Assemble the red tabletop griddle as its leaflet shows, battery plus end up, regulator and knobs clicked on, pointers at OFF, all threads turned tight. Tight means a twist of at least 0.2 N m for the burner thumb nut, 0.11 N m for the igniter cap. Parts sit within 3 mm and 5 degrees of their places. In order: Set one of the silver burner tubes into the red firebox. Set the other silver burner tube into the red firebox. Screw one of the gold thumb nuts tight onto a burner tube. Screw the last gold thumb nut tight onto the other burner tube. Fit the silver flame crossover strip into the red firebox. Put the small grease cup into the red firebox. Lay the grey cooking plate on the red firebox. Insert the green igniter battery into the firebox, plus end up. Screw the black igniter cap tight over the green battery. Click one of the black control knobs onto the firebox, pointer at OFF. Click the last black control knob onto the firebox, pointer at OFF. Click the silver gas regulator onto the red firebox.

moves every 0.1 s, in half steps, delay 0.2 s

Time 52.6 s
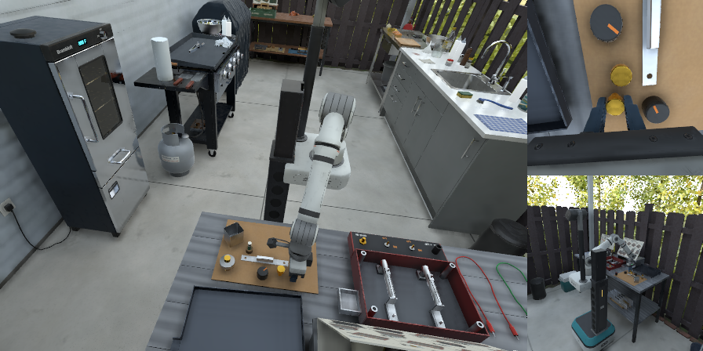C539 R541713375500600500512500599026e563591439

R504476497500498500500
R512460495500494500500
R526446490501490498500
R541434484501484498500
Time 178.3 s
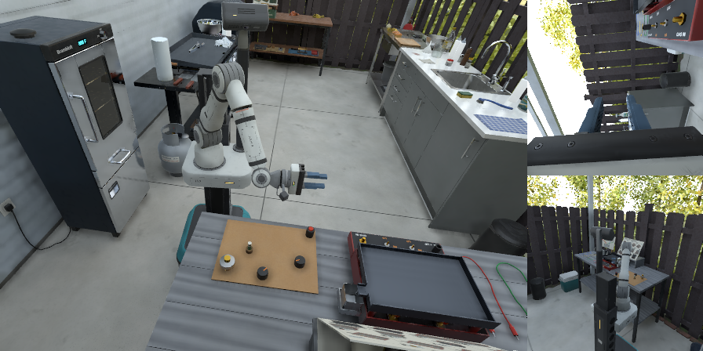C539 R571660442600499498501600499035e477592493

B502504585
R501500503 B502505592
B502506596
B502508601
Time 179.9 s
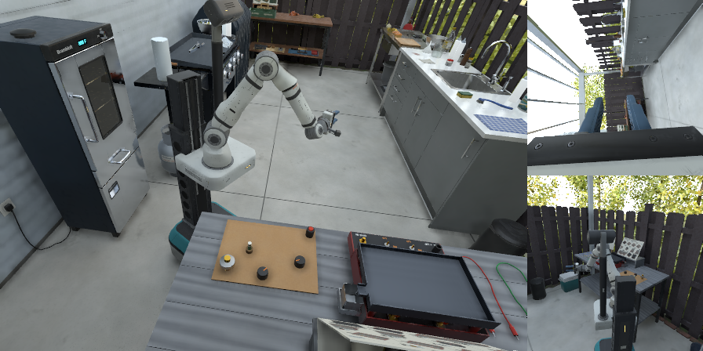C539 R605659588558498582502600501035e510592540

B499516574
B502520573
R510508503499502502500 B502522564
R507508499 B498518556
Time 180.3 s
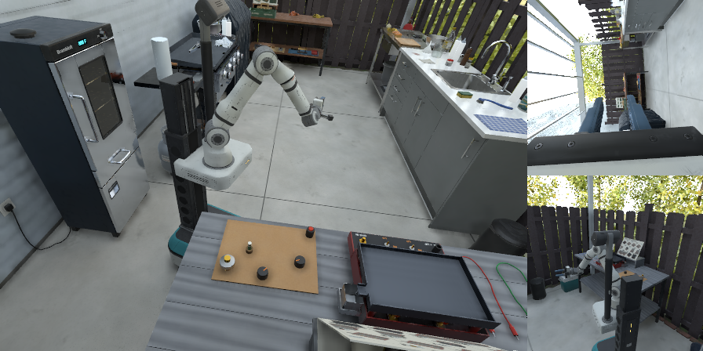C539 R595659622538499592501600501035e512591554

B498520555
R503502502 B498523549
B497522547
B497523543
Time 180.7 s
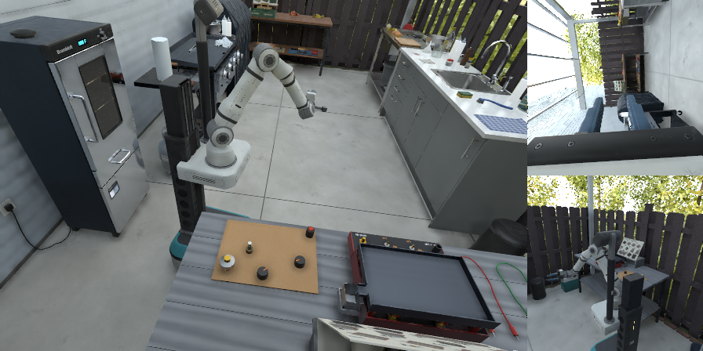C539 R585661641526500597500600500035e511592562

B498525532
R508506502 B497525524
B497525518
R499498497
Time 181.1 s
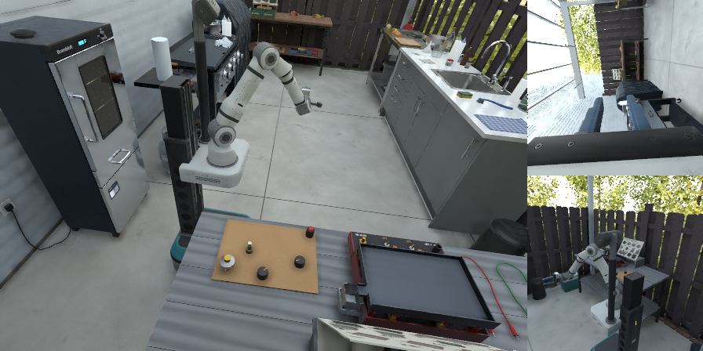C539 R576660652516499599500600501035e510592567

hold
hold
hold
hold
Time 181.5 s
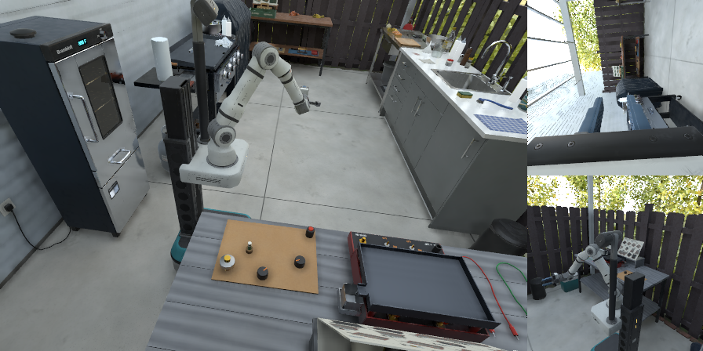C539 R575660653515499599501600501035e510592567

hold
R500500500
hold
hold
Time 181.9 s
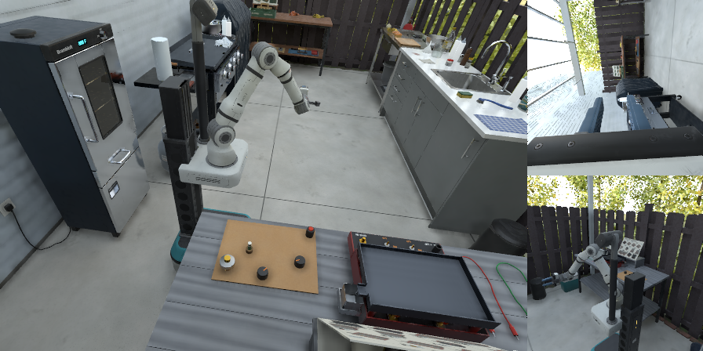C539 R574660653515499599501600501035e510592567

hold
B501500500
B505500500
B511500501
B517500500
B524500498
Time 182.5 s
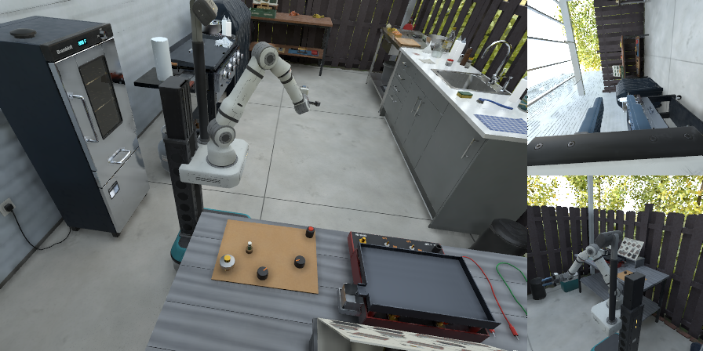C539 R575660653515499599501600501035e510592567

B530500498
B534499497
B539499498
B543499499
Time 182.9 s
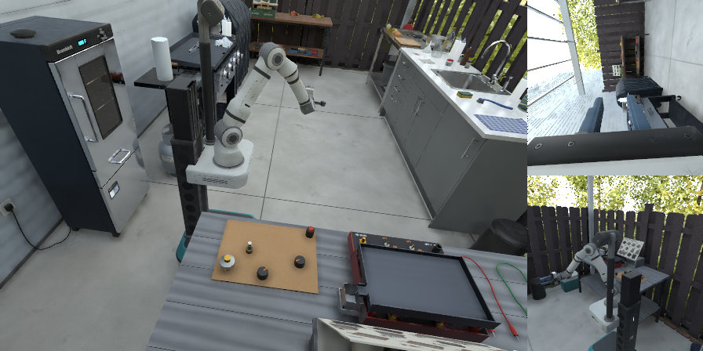C539 R583660654514499599501600501035e520592567

B546499500
B549499502
B551499503
B553499504
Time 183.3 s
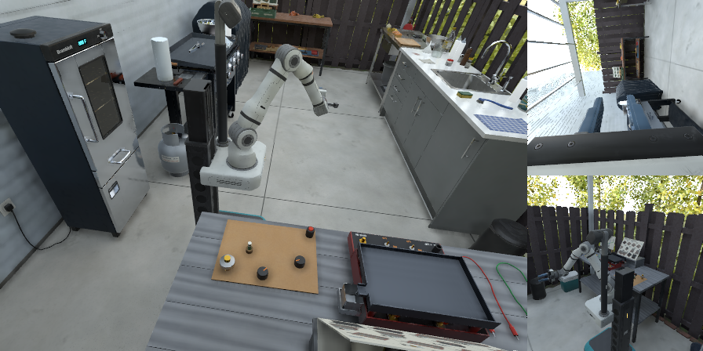C539 R604660651514499599501600501035e544592564

B553499506
B552500507
B551500507
B549500505
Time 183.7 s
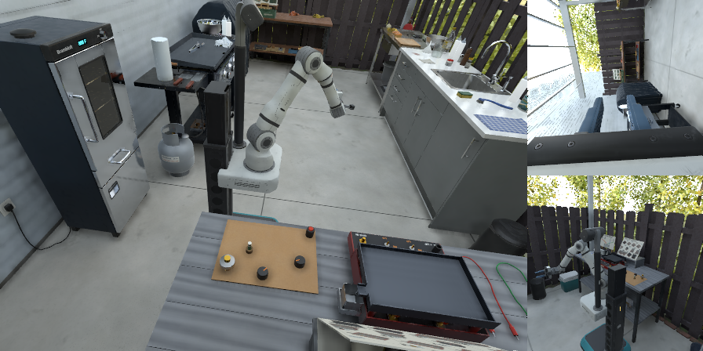C539 R627660648514499599500600501035e566592561

B546501504
B542501504
B538501502
B533501500
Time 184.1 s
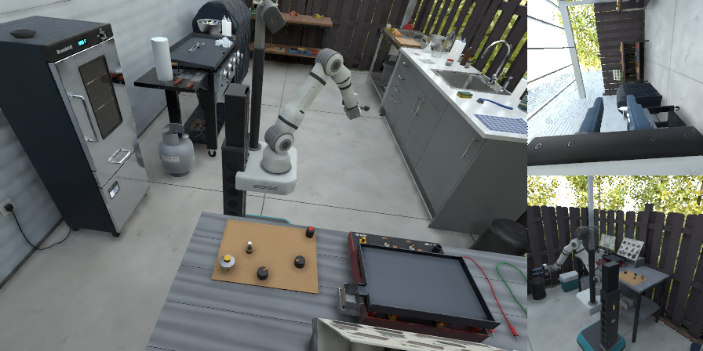C539 R644660648512499599500600501035e581592560

B528501499
B522502498
B516502498
B509502498
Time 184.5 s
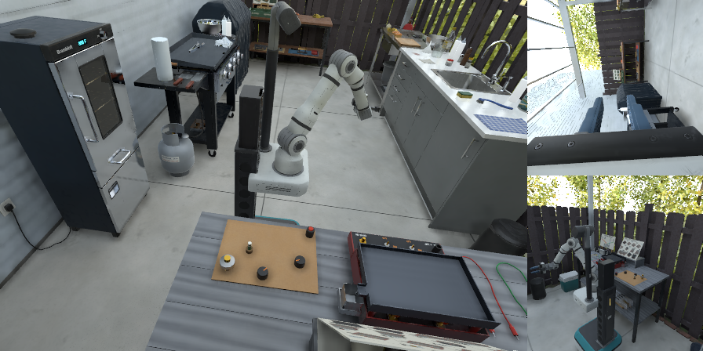C539 R658660648511499599500600501035e598592559

hold
hold
hold
hold
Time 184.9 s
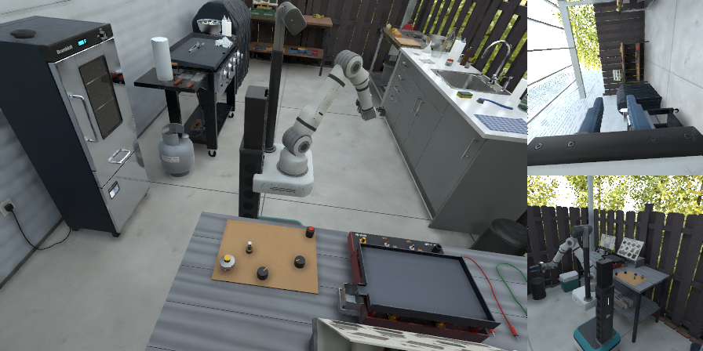C539 R661660647511499599501600501035e600592559

R500490500 B500500500
R502480497500500500494
R516470484499504497500
R529466468498508495500
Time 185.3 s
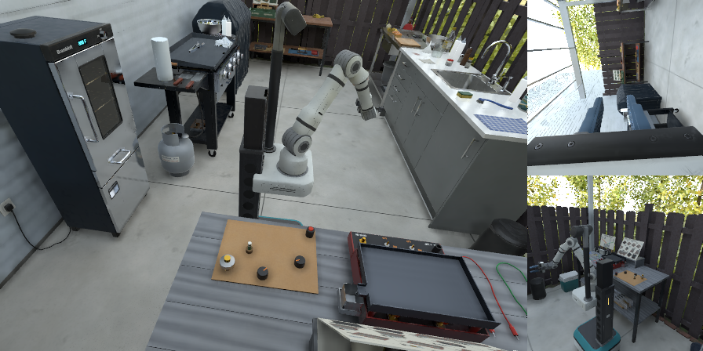C539 R661659647511499599500600501035e599591558

R547468444496514491500
R565476422492518489500
R574484404492522489500
R575492395491524488500
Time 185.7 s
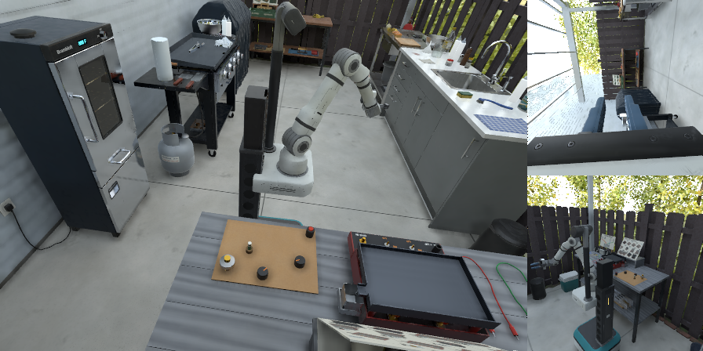C539 R669652638519501598506600498029e596588551

R571500389491524488500
R567506384490524490500
R561510383487526490500
R555512382486526492500
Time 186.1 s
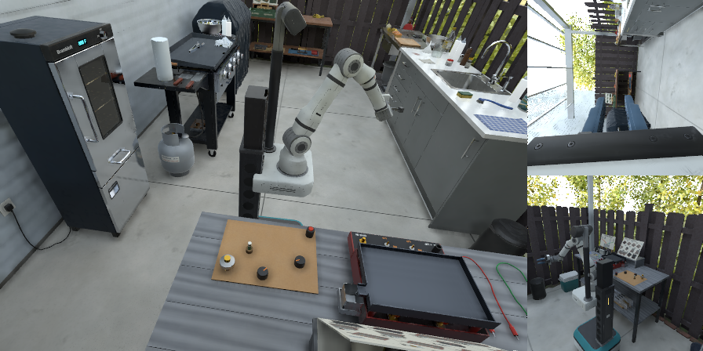C539 R683651618534504594513599491029e596587544

R548510378488524493500
R545512374488524493500
R538512375487524495500
R532510373485524494500
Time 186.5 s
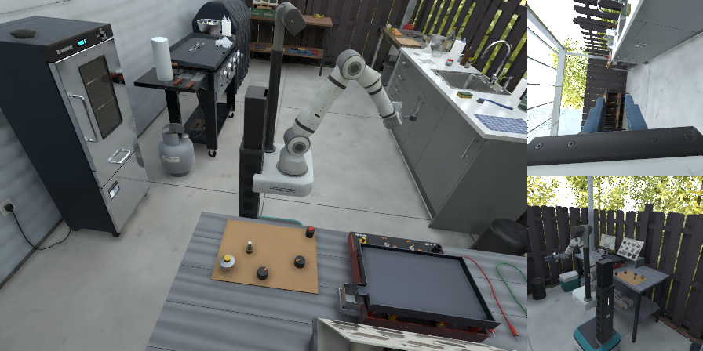C539 R697654588553511584516596478029e596586534

R524510371485524494500
R518512370486524497500
R512512372486524497500
R508512371485522498500
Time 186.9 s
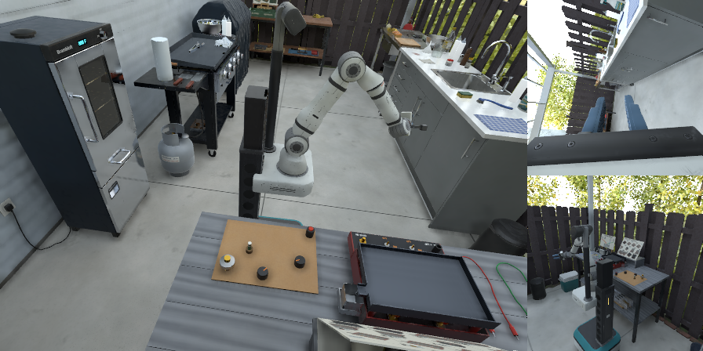C539 R703656563565516574515593466029e595585528

R501512372485522498500
R494512371485524498500
R487512371485524498500
R482510373484522500500
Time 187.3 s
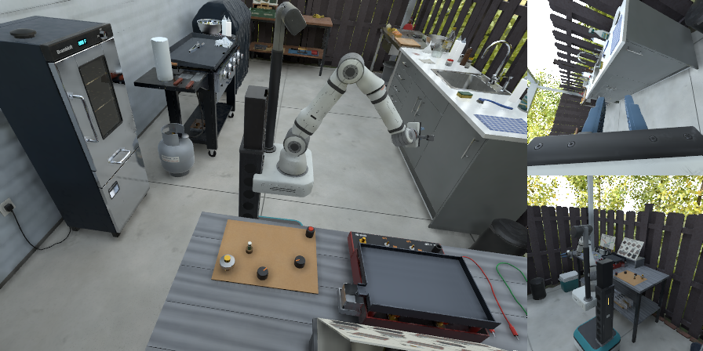C539 R704659531579523558509588453029e591585519

R476510374486522501500
R471510376486522501500
R464512377485522503500
R457512375485522503500
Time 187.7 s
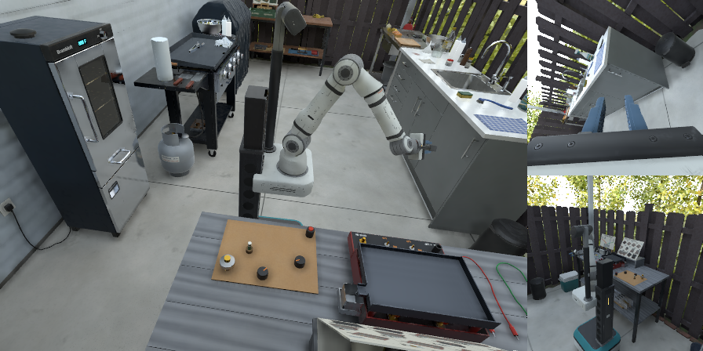C539 R700661507586528543502583444029e588584515

R450512376485522503500
R445512377484524505500
R437512380484524505500
R428512382485524506500
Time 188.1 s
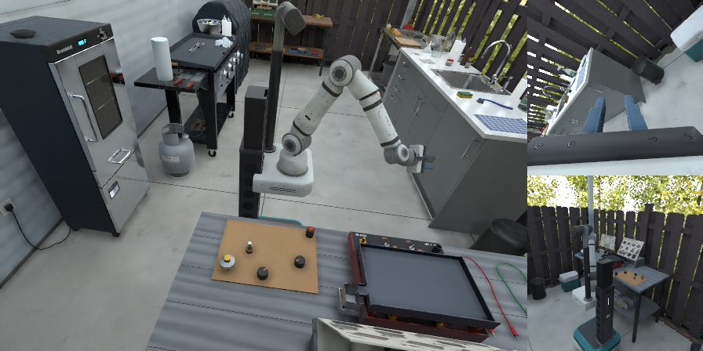C539 R691664479591533525490576435029e583584509

R421512383484524507500
R417512387483522509500
R411514393485522510500
R406514397486524508500
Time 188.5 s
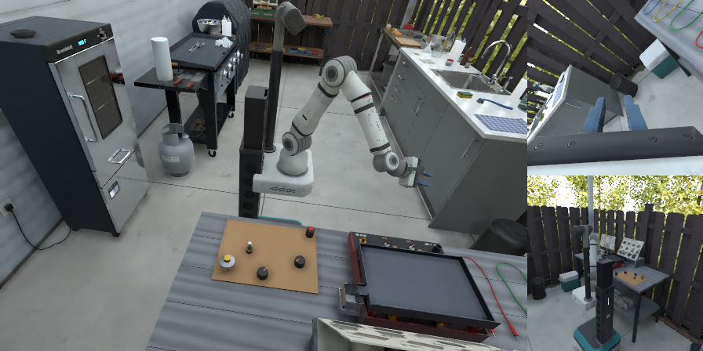C539 R673666450592539502474566429029e575583504

R400512405485524510500
R395512409487522511500
R392512414489522512500
R387514419489522512500
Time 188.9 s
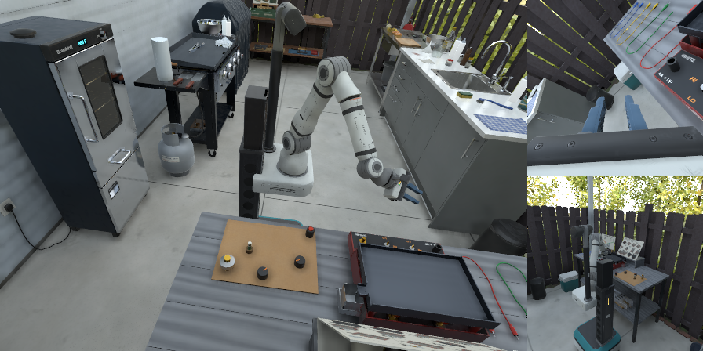C539 R652669428588545482457556429029e568583502

R384512428489522512500
R380512435489522515500
R377512441489522515500
R374512446489522515500
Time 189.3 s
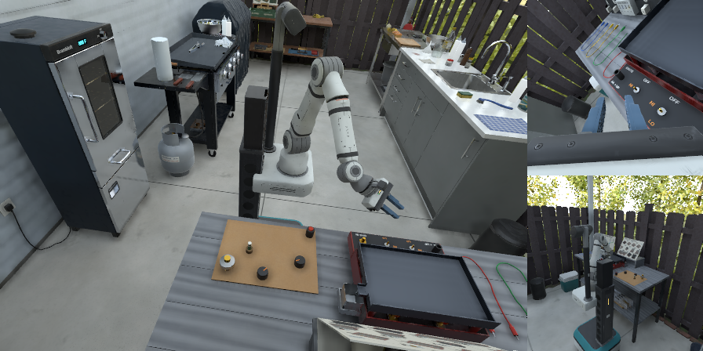C539 R630672413581549467444547432029e563583500

R372512454491522516500
R370512462494522515500
R368514470494520515500
R376512476494518515500
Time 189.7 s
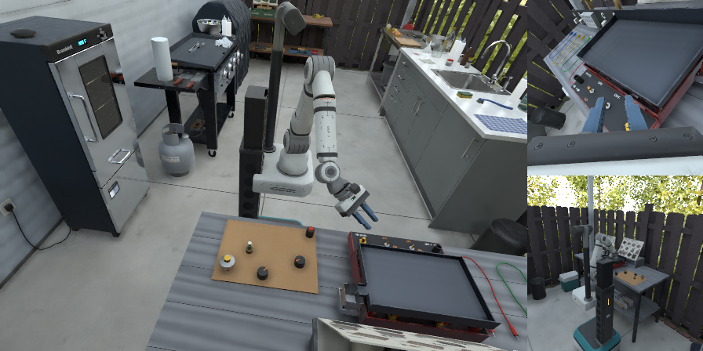C539 R599675400566555450427534441029e555582500

R424508488497512510500
R475502495
hold
hold
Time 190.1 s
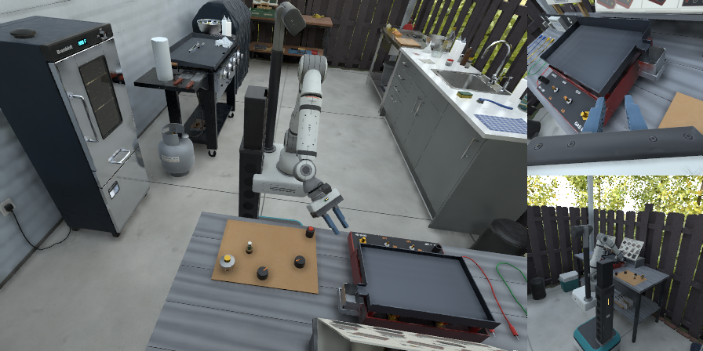C539 R578676396556558441419526448029e551582501

hold
hold
hold
R502500501
hold
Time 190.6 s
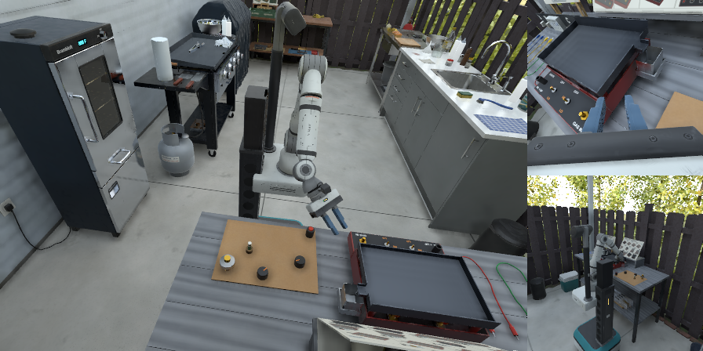C539 R578677396556558441418526448029e551582501

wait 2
R443506496498508508500
R388512492497518514500
R364512497497520514500
R365512504498520515500
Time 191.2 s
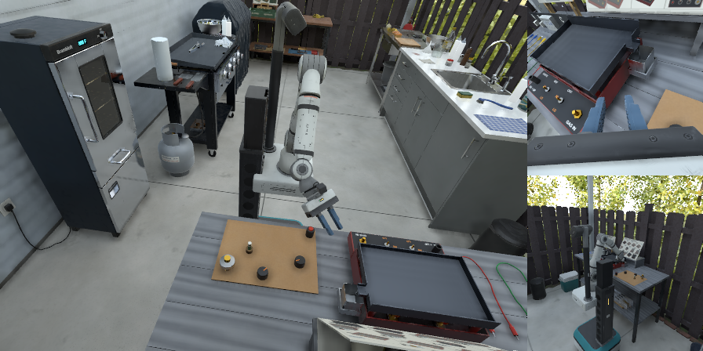C539 R566678395549560437414521453029e549582501

R365514512499520518500
R366516519501520519500
R369522525503520515500
R372526532504518514500
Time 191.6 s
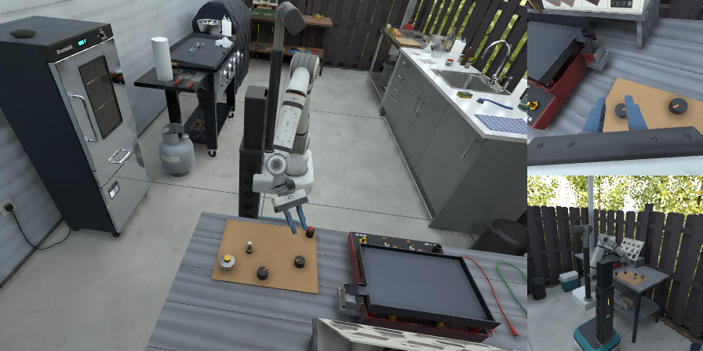C539 R537681397532565431406510466029e543582503

R385530534506516515500
R403528535507516513500
R433522526505512507500
R458514518504508505500
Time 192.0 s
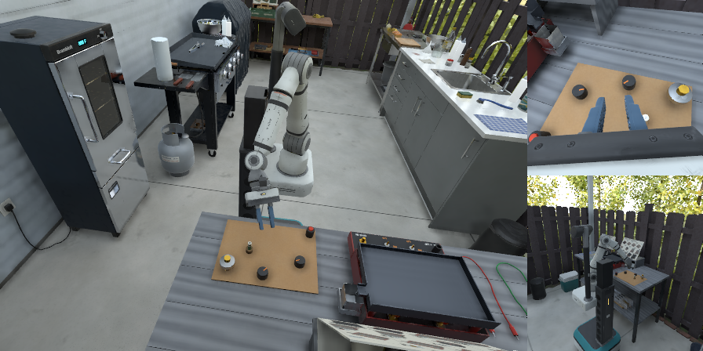C539 R514686403519569430403503477029e538582504

R479506509
hold
R500500500
hold
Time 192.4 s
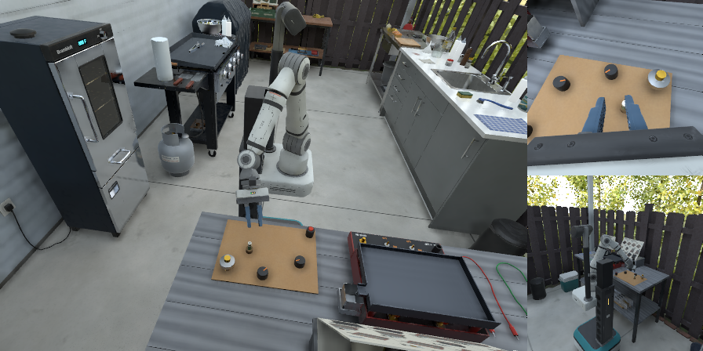C539 R506688407513571431402500481029e535583504

hold
R500494500
R500488500
R498484499
R497486498
R494500494498504499500
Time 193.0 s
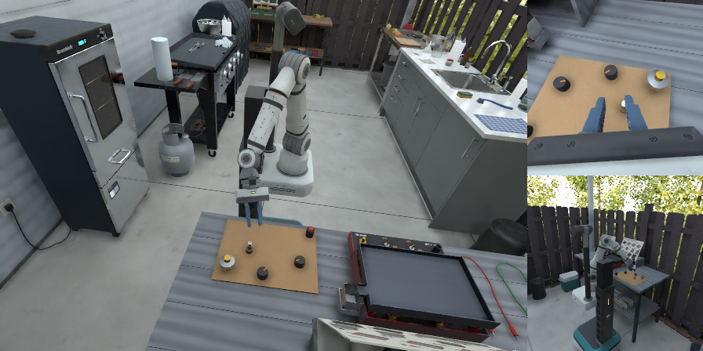C539 R506687407513571431402500482029e535582505

R491516492498506499500
R486534492500506500500
R483542493500506500500
R489536496
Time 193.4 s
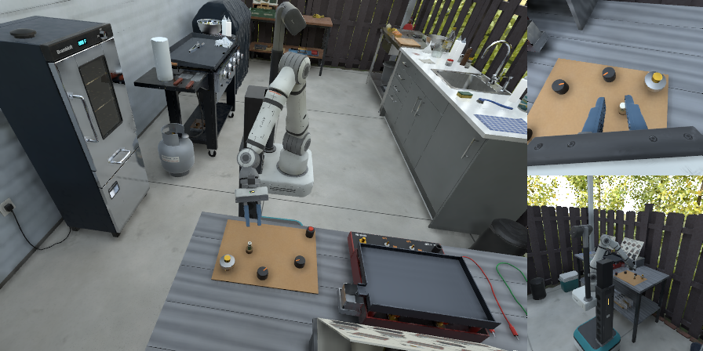C539 R505687406512570430401501484029e535583504

R495526497500502500500
R498512499
R498504499
hold
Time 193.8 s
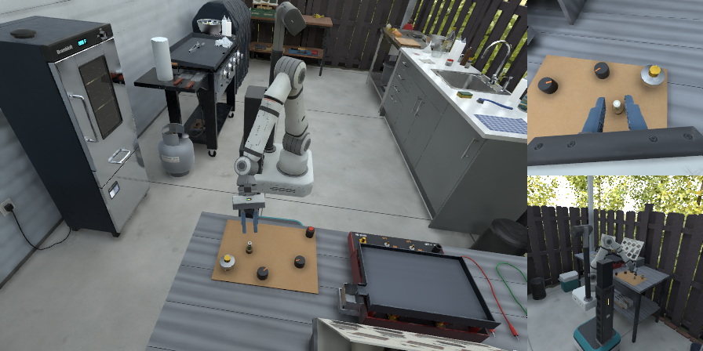C539 R502695404510570430401501487029e531586498

hold
R501504498
R502510497
R501520494
